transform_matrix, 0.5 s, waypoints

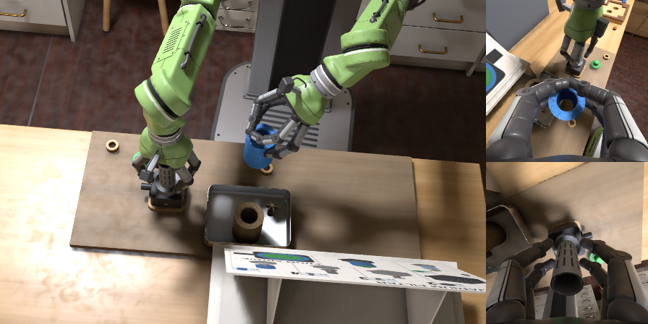R 646 -236 899, 0 0 -100, -19 -98 0, 40, tips 19 -28 147, 18 28 147, -18 28 147, -18 -27 147. L 588 -76 999, 40 -63 -67, -84 -54 0, 0, tips 19 7 141, 18 -3 139, -18 -33 146, -18 33 146. Camera 1272 -71 2021, -52 -2 -85, -16 99 7
right matrix: 0.981 -0.192 0.002 0.646 -0.192 -0.981 0.002 -0.236 0.002 -0.002 -1.000 0.899; gripper: 0.040; thumb: 0.019 -0.028 0.147; index: 0.018 0.028 0.147; middle: -0.018 0.028 0.147; ring: -0.018 -0.027 0.147
left matrix: 0.357 -0.844 0.400 0.588 -0.564 -0.537 -0.628 -0.076 0.745 -0.001 -0.667 0.999; gripper: 0.000; thumb: 0.019 0.007 0.141; index: 0.018 -0.003 0.139; middle: -0.018 -0.033 0.146; ring: -0.018 0.033 0.146

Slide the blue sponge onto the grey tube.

right matrix: 0.988 -0.143 0.059 0.643 -0.144 -0.990 0.013 -0.240 0.056 -0.021 -0.998 0.989; gripper: 0.058; thumb: 0.019 -0.037 0.147; index: 0.018 0.036 0.147; middle: -0.018 0.036 0.147; ring: -0.018 -0.036 0.147
left matrix: 0.358 -0.843 0.401 0.588 -0.564 -0.537 -0.628 -0.075 0.744 -0.001 -0.668 0.999; thumb: 0.019 -0.005 0.134; index: 0.018 0.013 0.129; middle: -0.018 0.011 0.128; ring: -0.018 -0.009 0.128
